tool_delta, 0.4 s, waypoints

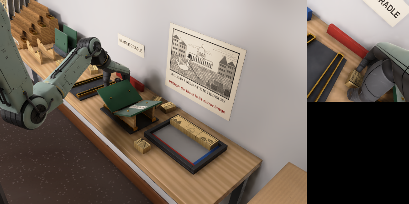R -134 620 1041, 0 100 0, 77 0 64, 32, tips 19 21 148, 19 92 150, 8 52 89, -13 48 80. Base. Camera 646, 3 55 84, 100 -5 0

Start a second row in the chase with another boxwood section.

R500500503500500500490t500506500i500492500m499500500r500500500 B500500500
